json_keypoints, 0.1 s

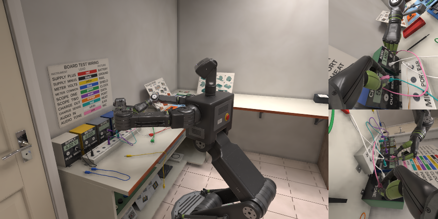R 668 67 84, 62 33 -71, -29 94 19, 1, tips 15 36 125, 16 58 125, 7 45 63, -10 43 56, -22 42 51. L 614 210 134, 36 -7 -93, -63 72 -29, 2, tips 14 -34 125, 17 -56 126, 6 -45 63, -10 -43 57, -22 -42 51. Base. Camera -581 1045 665, 65 -69 -32, -74 -68 -2
{"right": {"points": [593.8, 27.0, 168.6, 671.4, 57.3, 81.5, 665.3, 77.0, 85.5], "thumb": [15.5, 35.5, 124.5], "index": [15.8, 57.8, 125.3], "middle": [6.7, 45.2, 63.0], "ring": [-10.2, 43.2, 56.2], "little": [-22.3, 42.0, 51.2]}, "left": {"points": [570.7, 217.7, 245.3, 607.0, 217.7, 130.4, 620.6, 202.0, 136.8], "thumb": [14.5, -34.0, 124.9], "index": [16.8, -56.4, 125.6], "middle": [6.1, -45.0, 63.4], "ring": [-9.8, -43.1, 56.7], "little": [-21.9, -41.9, 51.4]}, "base": [0.0, 0.0, 0.000]}

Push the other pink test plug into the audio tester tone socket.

{"right": {"points": [594.3, 25.9, 169.2, 671.7, 56.6, 82.2, 665.9, 75.3, 86.0], "thumb": [16.3, 45.2, 121.7], "index": [16.8, 48.8, 122.3], "middle": [6.6, 45.2, 63.3], "ring": [-10.3, 42.9, 56.3], "little": [-22.0, 42.0, 51.4]}, "left": {"points": [570.9, 217.6, 245.5, 607.6, 216.9, 130.9, 620.2, 202.5, 136.7], "thumb": [15.7, -43.0, 122.1], "index": [17.9, -47.7, 122.7], "middle": [6.0, -45.0, 63.6], "ring": [-10.4, -43.1, 56.3], "little": [-21.6, -41.9, 51.5]}}
